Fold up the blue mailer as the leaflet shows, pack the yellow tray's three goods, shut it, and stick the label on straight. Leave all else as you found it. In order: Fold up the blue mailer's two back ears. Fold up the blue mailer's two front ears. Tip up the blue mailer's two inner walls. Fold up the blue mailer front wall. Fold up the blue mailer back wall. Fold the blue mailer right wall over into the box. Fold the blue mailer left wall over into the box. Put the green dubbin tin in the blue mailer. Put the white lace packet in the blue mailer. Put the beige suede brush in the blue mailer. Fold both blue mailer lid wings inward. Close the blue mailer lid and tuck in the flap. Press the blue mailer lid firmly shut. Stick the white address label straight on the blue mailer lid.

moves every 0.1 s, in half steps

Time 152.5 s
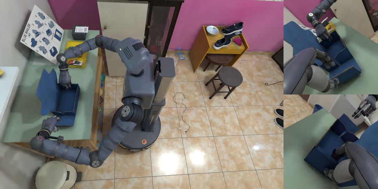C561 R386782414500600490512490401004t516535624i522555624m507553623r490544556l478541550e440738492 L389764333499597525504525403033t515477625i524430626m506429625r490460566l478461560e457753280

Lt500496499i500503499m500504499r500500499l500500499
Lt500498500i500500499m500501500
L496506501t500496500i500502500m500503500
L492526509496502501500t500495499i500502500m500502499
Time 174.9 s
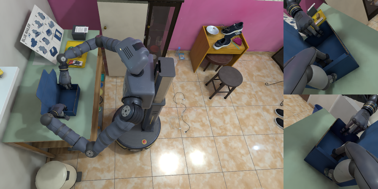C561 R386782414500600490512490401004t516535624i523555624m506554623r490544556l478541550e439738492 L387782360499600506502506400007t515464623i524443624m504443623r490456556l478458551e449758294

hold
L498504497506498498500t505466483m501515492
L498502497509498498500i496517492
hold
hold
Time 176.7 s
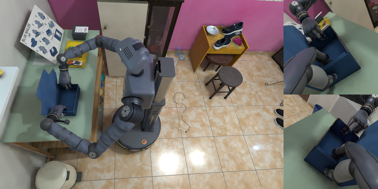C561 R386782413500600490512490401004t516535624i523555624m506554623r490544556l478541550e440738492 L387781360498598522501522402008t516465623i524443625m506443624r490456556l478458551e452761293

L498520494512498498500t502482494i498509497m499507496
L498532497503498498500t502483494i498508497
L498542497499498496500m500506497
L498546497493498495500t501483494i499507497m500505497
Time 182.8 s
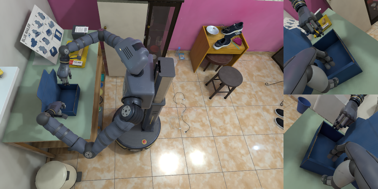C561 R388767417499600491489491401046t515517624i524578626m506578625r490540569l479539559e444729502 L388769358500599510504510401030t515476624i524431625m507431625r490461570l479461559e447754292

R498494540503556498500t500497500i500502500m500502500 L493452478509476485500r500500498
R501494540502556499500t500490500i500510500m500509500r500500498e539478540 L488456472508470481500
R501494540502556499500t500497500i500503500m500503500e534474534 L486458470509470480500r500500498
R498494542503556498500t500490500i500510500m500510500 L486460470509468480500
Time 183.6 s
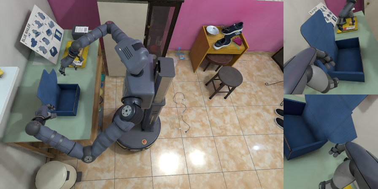C561 R386764439496600497416495447080t515499624i524594626m506594625r490540567l479539559e459723516 L383748346519594528552515416031t515476624i524430625m507430625r490460566l479461559e447746285

R486502572502548499500 L486462473509470480500
R482506580502548499500 L483468475509470480500
R480508585502546499500t500499500m500501500 L481472476508468481500
R478508591502544499500 L481476479508468481500
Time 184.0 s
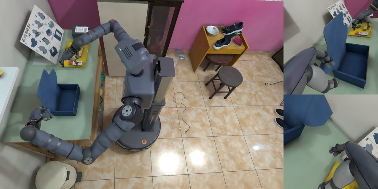C561 R382765456497600499402497480086t515496624i524597626m506597625r490540567l479539559e464722519 L380741341525588540572510431031t515476624i524430625m507430625r490460566l479461559e448743283

R476508598500544500500 L480480485508468481500
R474510600500542500500e523492513 L479484489508468481500
R474512600501542502500 L477488490508468481500
R474510600503542500500 L475494491511468481500
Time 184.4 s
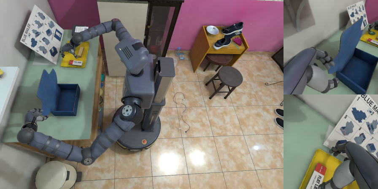C561 R376767478496600500401496513086t515496624i524597626m506597625r490540567l479539559e469721522 L375736339527581552587502451031t515476624i524430625m507430625r490460566l479461559e447741282

R476510598502542499500 L472498494511468481500
R475508597500542500500 L472498497508468481500
R474510600501542502500 L473498498508470481500
R474510600501542502500 L473498498508470481500
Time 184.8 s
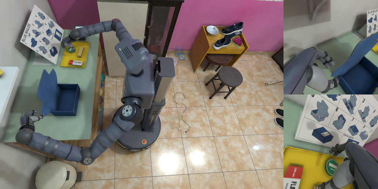C561 R371769500497600501410497543086t515496624i524597626m506597625r490540567l479539559e469722521 L369736338524573564596491473031t515476624i524430625m507430625r490460566l479461559e447741283

R476510593500540500500e484500492 L475498497508470481500
R486506557500526500500e488498494 L486498498506480488500
Re496500498
R502498499503500500500 L502500499
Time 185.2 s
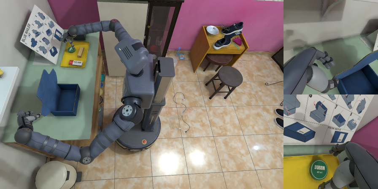C561 R367771513497600501420497560086t515496624i524597626m506597625r490540567l479539559e467722520 L366735338521569570598483487031t515476624i524430625m507430625r490460566l479461559e446740283

hold
hold
hold
hold
R500498500 L501500502
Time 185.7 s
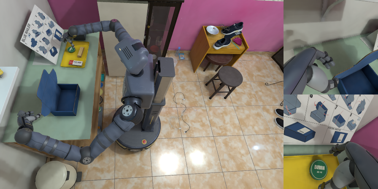C561 R368771512497600502420496560086t515496624i524597626m506597625r490540567l479539559e467722520 L366735338521569570598483487031t515476624i524430625m507430625r490460566l479461559e446740283

hold
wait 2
Lt500501501i500498501
Lt500508502i500489502m500494501r500501504l500500501
Lt500521502i499479502m499482502r499498525l501502514
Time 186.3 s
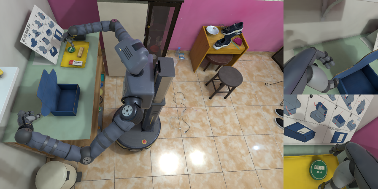C561 R368771512497600502420496560086t515496624i524597626m506597625r490540567l479539559e467722520 L366735338521569570598483487036t515479625i524427626m507429625r490460567l479461560e446740283

Lt500530499i498470499m498476502r497473550l499490538
Lt500527497i497478498m498475501r496445549l494458546
Li498486497m498480498r498437527l492436527
Lr500464506
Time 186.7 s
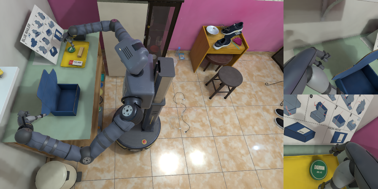C561 R368771512497600502420496560086t515496624i524597626m506597625r490540567l479539559e467722520 L366735338521569570598483487096t515510624i521397625m504399627r487412624l474424609e446740283

Lr501484498l499476495
Lr500493499l500493497
Lr500494499l500496498
Ll500496498
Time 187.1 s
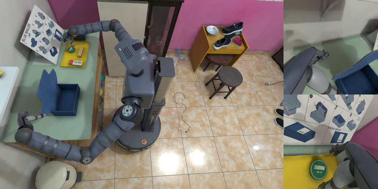C561 R368771512497600502420496560086t515496624i524597626m506597625r490540567l479539559e467722520 L366735338521569570598483487096t515512623i521394624m504394625r487394622l472398604e446740283

hold
Rt500499500i499501500m500501500
Rt500497500i499504500m500503500r500497509l500500502
Rt500494499i498506499m499506500r499506534l501500523
Rt500493499i498506499m498507500r495543554l498521545
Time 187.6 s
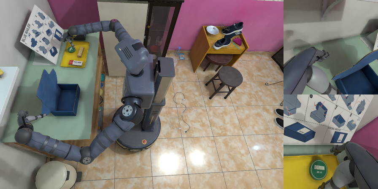C561 R368771513497600502420496560096t515492624i522603625m506602625r489540591l480536574e467722520 L366735338521569570598483487096t515512623i521394624m504394625r487393622l472396602e446740283

Ri498504499m498506500r498561544l491555542
Rr499554519l492559521
Rl495543498
Rr500514498l500518493
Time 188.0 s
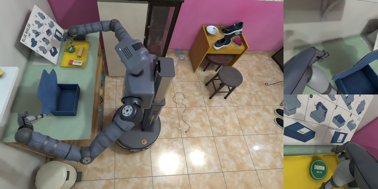C561 R368771513497600502420496560096t515488623i521604625m504606625r488600623l471599605e467722520 L366735338521569570598483487096t515512623i521394624m504394625r487393622l472396602e446740283

Rr500508498l501508496
hold
hold
hold
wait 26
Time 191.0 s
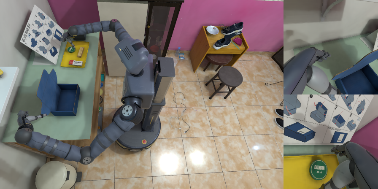C561 R368771513497600502420496560096t515488623i521604625m504606625r488607621l472604603e467722520 L366735338521569570598483487096t515512623i521394624m504394625r487393622l472396602e446740283

R498536501t500508502i500495501m500495500r500494500l500496502
R494572502t500510502i500495501m500491500r500490500
R494576502t500509501i500497500m500490500r500494500l500496502
R496558501498500501500t500504500m500495500r500495500l500498501
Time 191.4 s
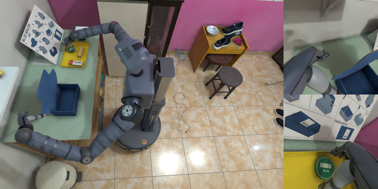C561 R366784513498600502420497560083t515498625i521595627m504597625r488599621l473597606e466726519 L366735338521569570598483487096t515512623i521394624m504394625r487393622l472396602e446740283

R500546500m500498500
R500536500m500499500
R500520500t500503500i500507498
R500506500t500509501i500504499m500498500
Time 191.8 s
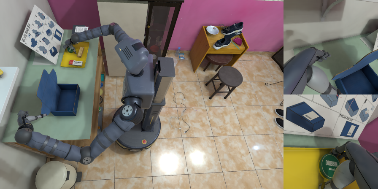C561 R366790513497600502420497560083t515498624i521597627m504596625r488597621l473596607e465729518 L366735338521569570598483487096t515512623i521394624m504394625r487393622l472396602e446740283

Rt501500500i500503498m499500500
Rt500505500m500495500r500494500l500496502
hold
Rm500495500r500495500l500496502
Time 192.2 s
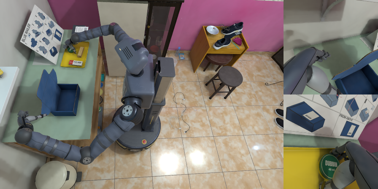C561 R366790513497600501420497560077t515501624i520595627m504591625r488591621l473592608e465729518 L366735338521569570598483487096t515512623i521394624m504394625r487393622l472396602e446740283

Rt500506500m500495500r500494500l500497501
Rt500506500i501505498m500495500l500496501
Rt500506500i501509498m500495500r500495500l500496500
Rt500506500m500495500r500495500l499498500
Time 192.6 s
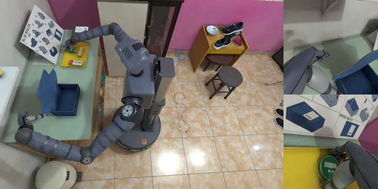C561 R366790513497600501420497560073t515505624i521599626m504586626r488585621l474584611e465729518 L366735338521569570598483487096t515512623i521394624m504394625r487393622l472396602e446740283

Rt500502500m500499500r500495500l499501499
Rt501508501i499500500m500499500r500505500l499508498
Rt501516500i500495501m500497499
Rt501521499i500492502m500495499
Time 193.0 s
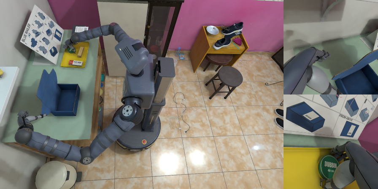C561 R367789513497600501420497560069t515508625i521598627m504588625r488588621l473590609e465729518 L366735338521569570598483487096t515512623i521394624m504394625r487393622l472396602e446740283

Rm500493499
Ri500495501m501488499r500499500l500499500
Rm501486499
Ri500498500
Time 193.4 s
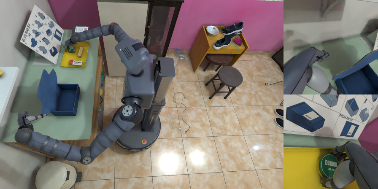C561 R366789513497600501420497560064t516511624i521592628m504589626r488588621l473587610e465729518 L366735338521569570598483487096t515512623i521394624m504394625r487393622l472396602e446740283

Rt499514498i500499500
hold
hold
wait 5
R502466493e501482504 Lt500498501i500502501m500502500r500503500l500501501
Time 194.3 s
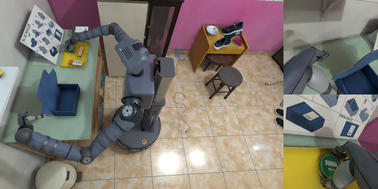C561 R367789513497600502420497560064t516511624i521591628m504589626r488588621l473586610e465729518 L366735338521569570598483487096t515512623i521394624m504394625r487393622l472396602e446740283

R505430483500496500500 Lt500496501i500505501m500505500r500504500l500503502
R510424464500490500500t498515499i500498500m501485498r500499500l499503499 Lt500492502m500501500r500505500
R515442442500484500500 Lt500488502i500504501m500501500r500505500l500504502
R519462424500480500500 Lt500497500i500499499m500504500
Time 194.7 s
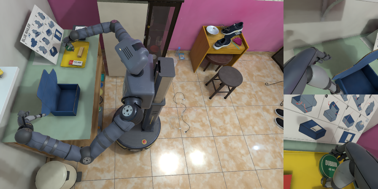C561 R369775503497600502415496552063t515511624i521590628m504589626r488587621l473586610e467724520 L366735338521569570598483487087t514503625i521404627m504397625r487400622l472400605e446740283

R523476410500476500500 Lt500499499m500505500r500505500l500503501
R525482403500474500500 Lm500505500l500501500
R526482400500474500500e493492498 Lt500501499i500500498m500505500r500505500l500503501
R526484400499474498500 Lt500499499i500502498m500505500l500503502
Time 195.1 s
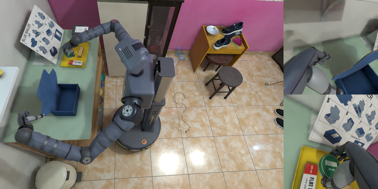C561 R375771482496600501406496535063t514511624i521590628m504589626r488587621l473586610e466723520 L366735338521569570598483487084t515503624i521405627m504404625r487405622l472403606e446740283

R526484400499474498500 Lt500497500i500495498m500501500r500501500l500502501
R526484400499474498500 Lt500489501i500497500m500503500r500502500l500502501
R526482400500474500500 Lt500495500i500504500m500505500r500505500l501504502
R524482402500474500500 Lt500496500i500511500l500503501
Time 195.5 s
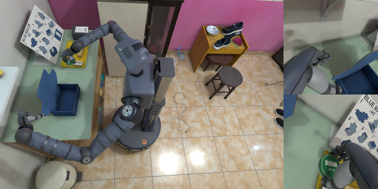C561 R380767460496600501401496516063t514511624i521590628m504589626r488587621l473586610e462723517 L366735338521569570598483487073t515495625i521407626m504409625r487409622l473408608e446740283

R524484402500476500500e465500479 Lt500498499i500509499m500505500r500505500l500504501
R523486400499478498500e456496471 Lt500497499i500503499m500505500r500504500
R519488398499480498500 Lt500496500i500504500m500505500r500505500l500504500
R515492399500486500500 Lt500496500i500505500m500505500r500504500l500503500
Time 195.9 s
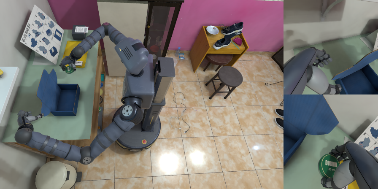C561 R385764438497600500400497500063t514511624i521590628m504589626r488587621l473586610e452724511 L366735338521569570598483487063t515492624i521414625m504414625r488415622l473414609e446741283

R512494399500490500500 Lt500495500i500504500m500501500r500505500l500504500
R509496399500494500500 Lt500497500i500503500m500503500r500503500
R503498398498496501500e439504426 Lt500497500m500501500r500505500l500505500
R502500396e441500419 Lt501491500i500505500m500504500r500504500
